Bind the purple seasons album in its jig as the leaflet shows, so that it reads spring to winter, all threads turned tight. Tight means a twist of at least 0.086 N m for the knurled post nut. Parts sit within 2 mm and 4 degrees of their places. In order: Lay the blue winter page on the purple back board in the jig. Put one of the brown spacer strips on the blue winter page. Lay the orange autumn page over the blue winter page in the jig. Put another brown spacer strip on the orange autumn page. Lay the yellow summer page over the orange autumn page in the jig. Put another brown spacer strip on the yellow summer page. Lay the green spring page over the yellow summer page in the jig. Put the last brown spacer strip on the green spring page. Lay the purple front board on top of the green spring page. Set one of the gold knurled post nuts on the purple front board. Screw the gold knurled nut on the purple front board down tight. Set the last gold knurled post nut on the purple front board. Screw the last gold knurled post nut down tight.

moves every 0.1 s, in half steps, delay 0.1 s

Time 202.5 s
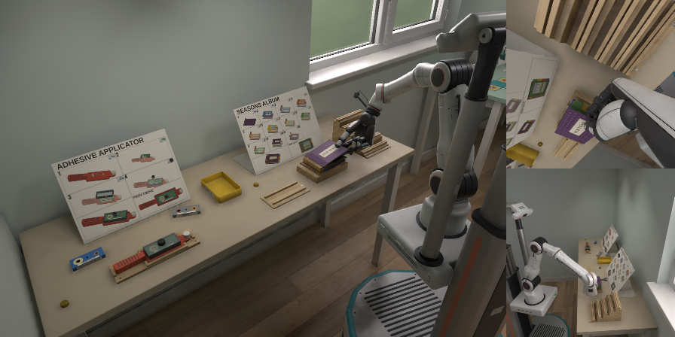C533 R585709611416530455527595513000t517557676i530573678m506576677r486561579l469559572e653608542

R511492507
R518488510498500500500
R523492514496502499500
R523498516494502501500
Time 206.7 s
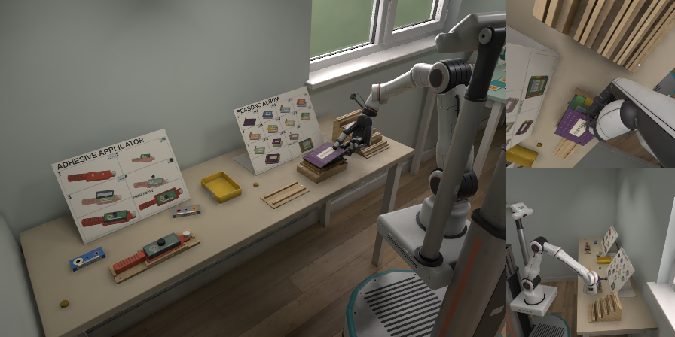C533 R582710609417532454530595511000t517557676i529574678m504575677r486561579l469559572e652608542

hold
hold
R502496499500500502500
R502492499499500504500
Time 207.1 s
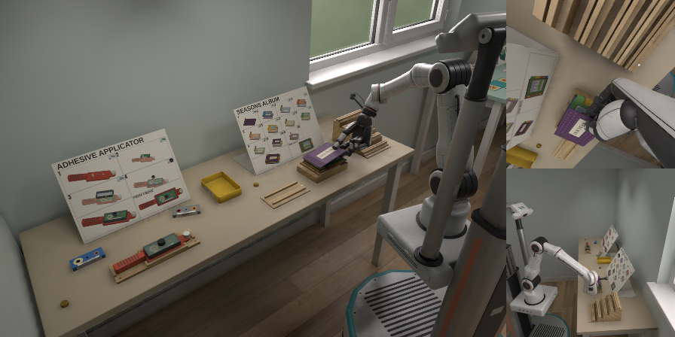C533 R582710609417532454531595511000t517557676i529574678m504575677r486561579l469559572e652608542

R502490499497502503500
R502490499497502503500
hold
R502496499
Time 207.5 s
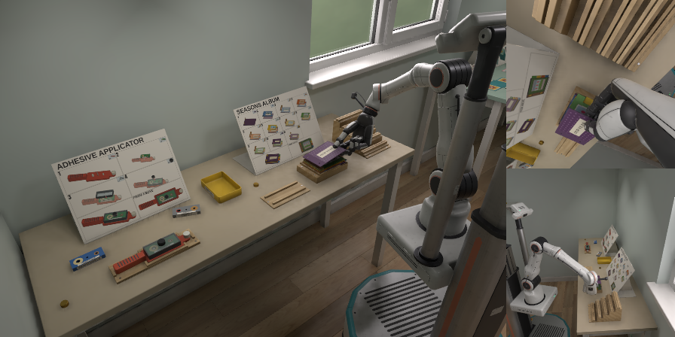C533 R582708609416529455528595509000t517557676i529574678m504575677r486561579l469559572e652608542

hold
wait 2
R500498500504498501500
R498500500508498500500
R499502498
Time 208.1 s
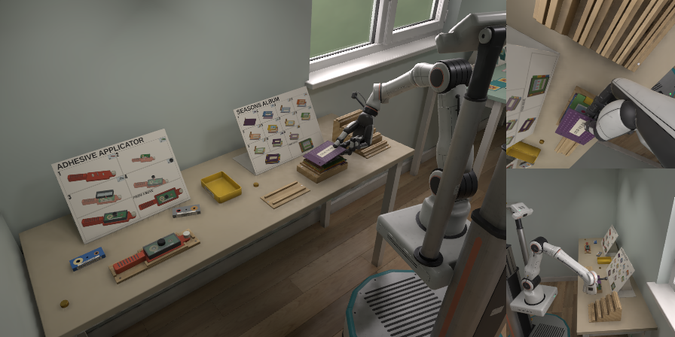C533 R582708609416530454528595511000t517557676i529574678m504575677r486561579l469559572e652608541

R500502498
R500504498
R500504498
R502504499
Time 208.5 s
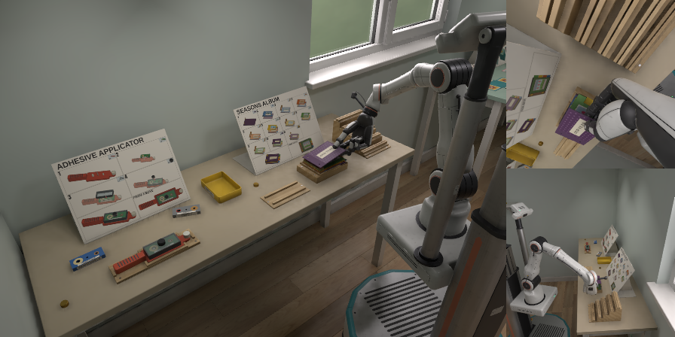C533 R582710608416531455528595513000t517557676i529574678m504575677r486561579l469559572e652608541

R504504501
R502502500502500499500
R500500498
R501498496503500497500
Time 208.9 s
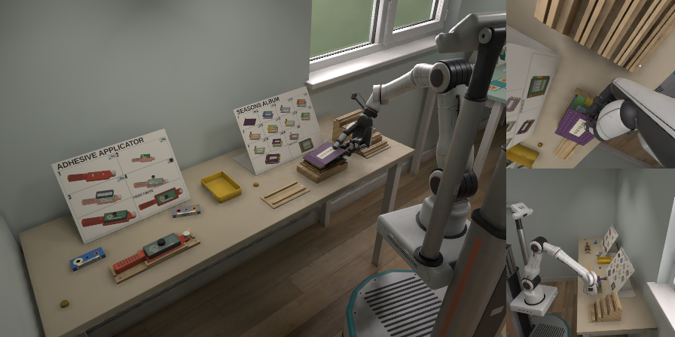C533 R582710609417532455529595514000t517557676i529574678m504575677r486561579l469559572e652607541

hold
R499498498
hold
R500500498
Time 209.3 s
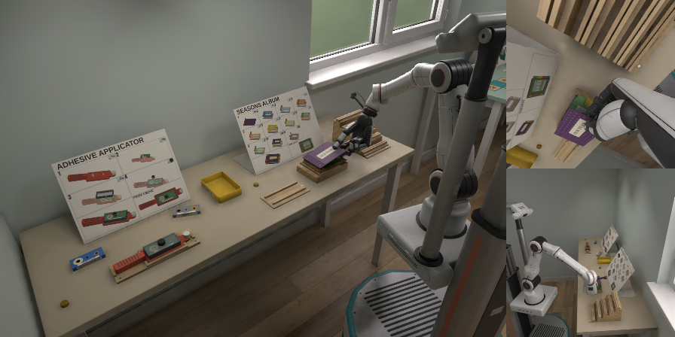C533 R582710609417533455530594515000t517557676i529574678m504575677r486561579l469559572e652607540

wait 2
R500496498
R500492498500502502500
R500490498
R502492499498500501500
R502494499
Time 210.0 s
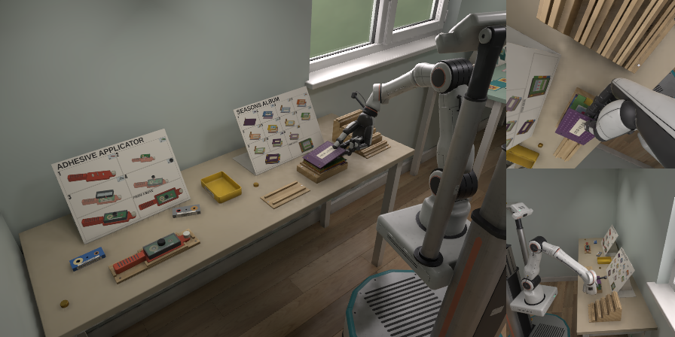C533 R582709609416532456529595514000t517557676i529574678m504575677r486561579l469559572e652607540

R500496498
hold
hold
R502498500
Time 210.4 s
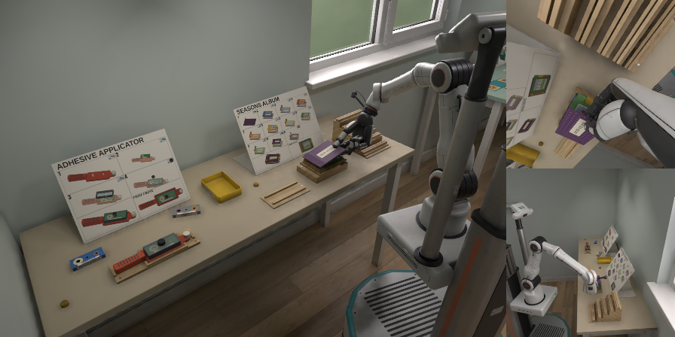C533 R582708608416532455529595513000t517557676i529574678m504575677r486561579l469559572e652607540

hold
hold
hold
R509498504t508538482i498478490
R517498508500500502500
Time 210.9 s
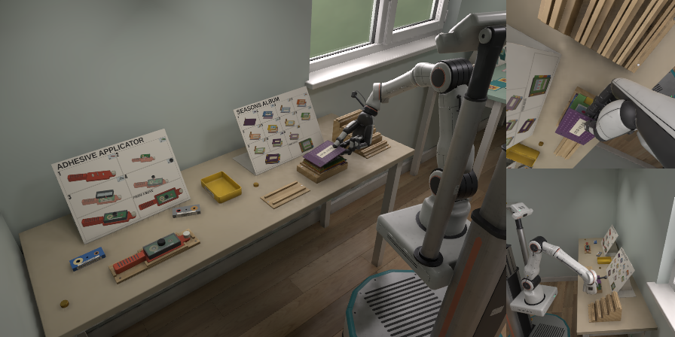C533 R583708609416532455529595513000t516557676i528574678m504575677r486561579l469559572e652607540

R521500513
R525500516500500502500
R529500517
R527500517500500502500
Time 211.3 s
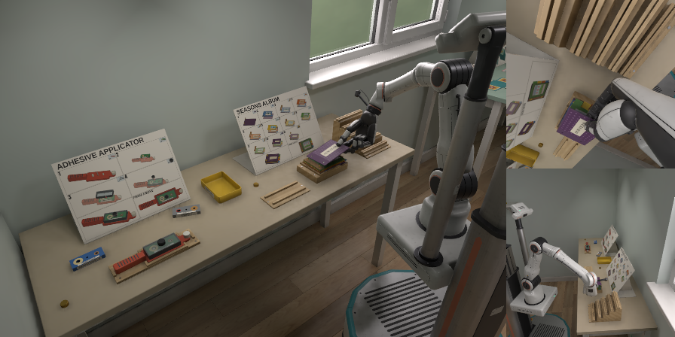C533 R588708613416531455528595513000t516557676i524574678m504575677r486561579l469559572e653608543

R525500516
R523500516498500501500
R520502511
R513502507500500502500
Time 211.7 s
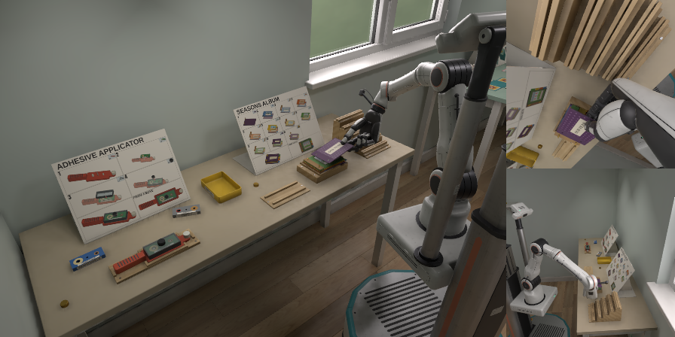C533 R593709616416529455527596511000t516557676i524574678m504575677r486561579l469559572e655609546

R505500503t507538483
hold
hold
hold
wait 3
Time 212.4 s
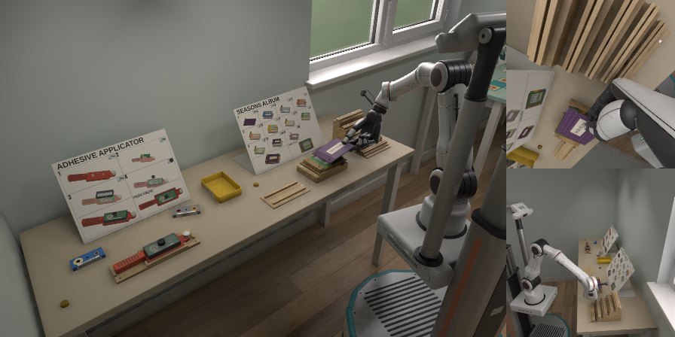C533 R593709617415529455527596512000t516557676i524574678m504575677r486561579l469559572e655610547

R492494492501500502500
R479490483503500503500
R473486477503502503500
R471488477503502503500t506538483i504477490m503484491
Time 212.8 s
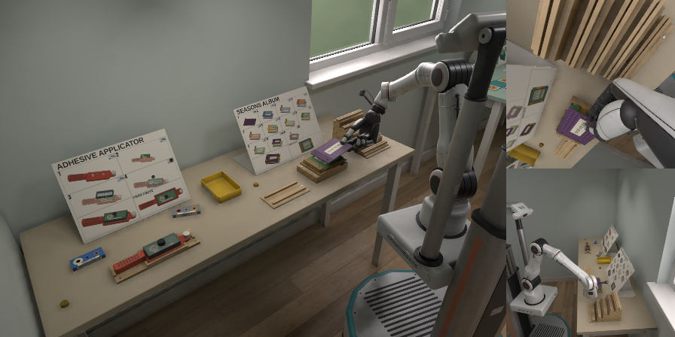C533 R589708614415528456525596513000t516557676i524574678m504575677r486561579l469559572e654608544

R474492479
R476496480
R479498483
R485498486502500500500
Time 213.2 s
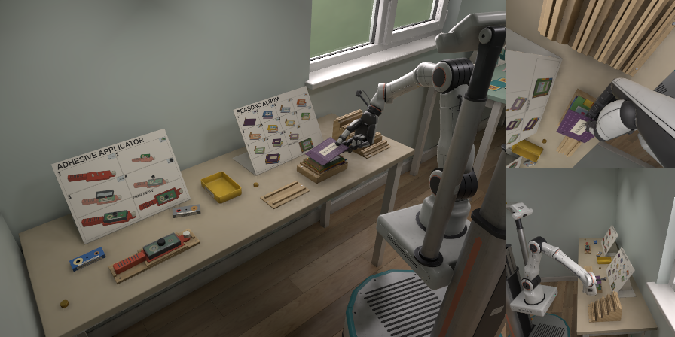C533 R584707610414528457524596514000t516557676i524573678m508575677r486561579l469559572e653607540

R492498492
hold
hold
hold
R500506498492502498500
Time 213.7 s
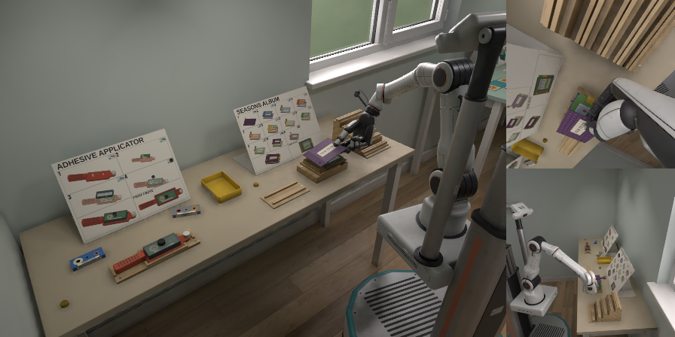C533 R583707609414528457524596515000t516557676i524573678m508575677r486561579l469559572e653607539

R500514498485502494500
R500514498488502497500
R500508498
R502504499500500500500
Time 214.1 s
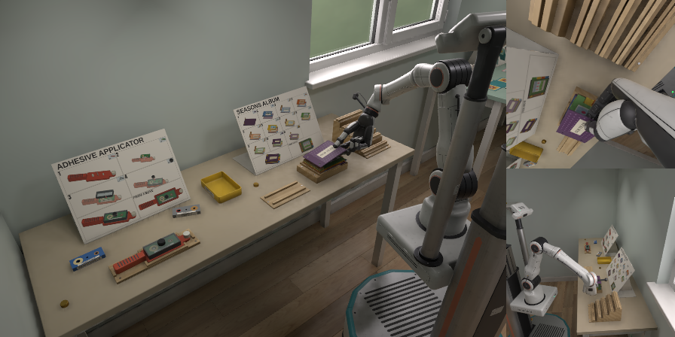C533 R582709609414527456527596507000t516557676i524573678m508575677r486561579l469559572e652608543

R502504499
R500504498
R500504498
hold
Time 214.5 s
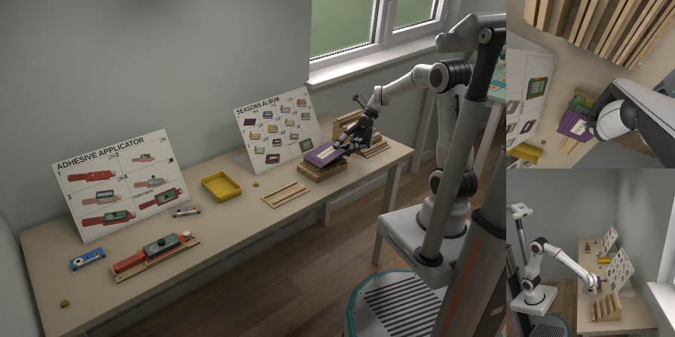C533 R582710609414527456527596507000t516556676i524573678m508575677r486561579l469559572e652608543

R500502498502500499500
R500500498503500497500i503477489m499483490
R499500496503500497500
Ri501480491m498482490
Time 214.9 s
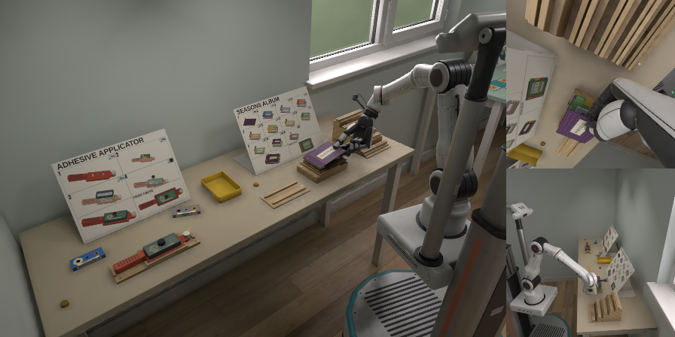C533 R583710609415529456529595508000t517556676i531572678m511575677r486561579l469559572e652608542

Rt504539482i498489496m495480489
Rt505539482i497490496m494479488
Ri498487495
Rt506539482i497488495m495480488
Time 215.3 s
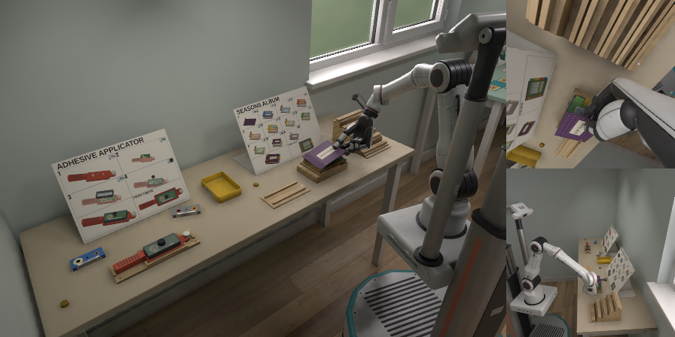C533 R582710609415530457529595509000t516556676i534572678m510575677r486561579l469559572e652608542

R500498498t508539482m498482489
R500496498498500501500
R500492500497498503500i496489495m495479487
R500492500499498506500t508539482m497480488
